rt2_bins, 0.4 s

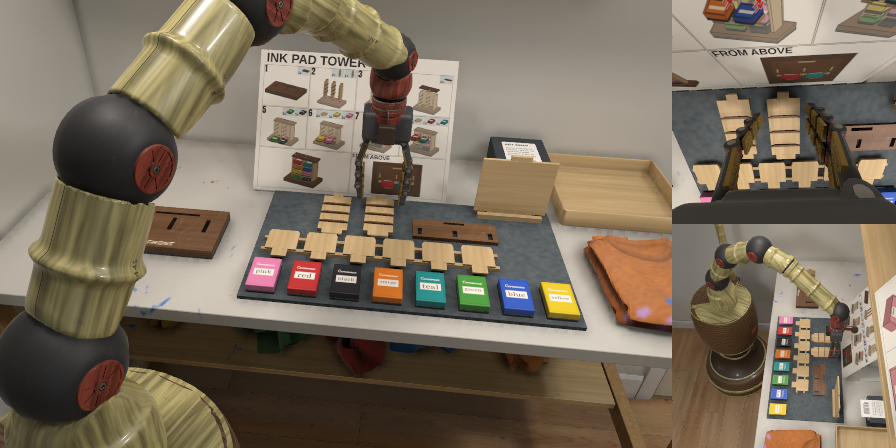R 722 -91 56, 0 0 -100, 34 -94 0, 71. Base. Camera -203 -417 662, 74 34 -58, 43 -90 3

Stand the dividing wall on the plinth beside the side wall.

0 128 129 124 128 128 128 118 128 128 128
